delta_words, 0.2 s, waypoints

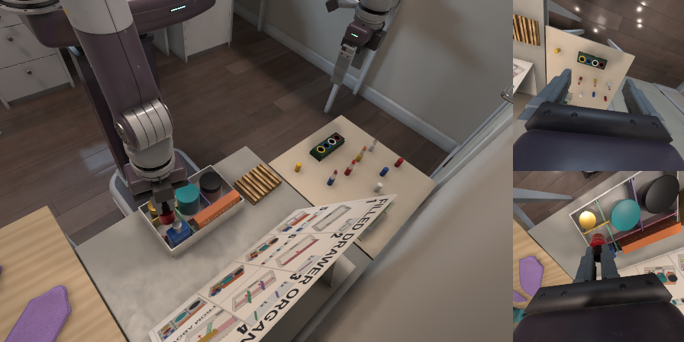R -125 526 305, 0 100 0, 89 0 45, 15. L 278 398 645, 1 100 0, 65 0 76, 94. Base. Camera 645, 9 79 61, 99 -12 0

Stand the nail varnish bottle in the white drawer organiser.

R left 1 down 8 tipaway 0 close 15 L right 0 B500500500
